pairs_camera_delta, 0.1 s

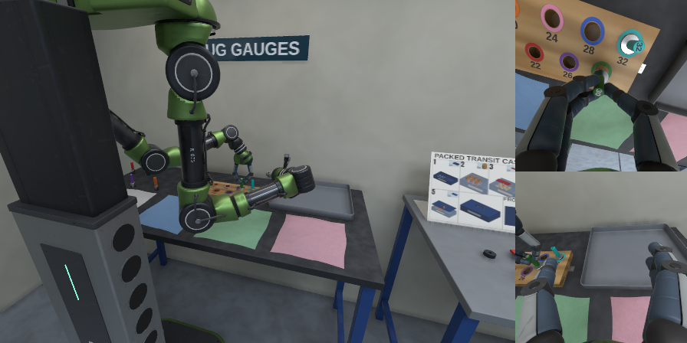R 117 18 1007, 19 0 98, 98 8 -19, 126, tips 0 -75 146, 12 74 147, -12 74 147. L -75 42 1170, -6 92 38, 99 9 -7, 3, tips 0 11 145, 12 -11 146, -12 -7 146. Base. Camera 577, 1 -93 -38

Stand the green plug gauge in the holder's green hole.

R: position x=+0 y=+0 z=+0 rotation rx=+0.0 ry=+0.0 rz=-0.1 index index_x=+0 index_y=+0 index_z=+0 | L: position x=-1 y=+3 z=+0 rotation rx=-0.6 ry=+0.5 rz=-0.1 grip=-3 thumb thumb_x=+0 thumb_y=-9 thumb_z=-4 index index_x=+0 index_y=+8 index_z=-3 middle middle_x=+0 middle_y=+7 middle_z=-3 | base forward=+0 left=+0 turn_left=+0.0
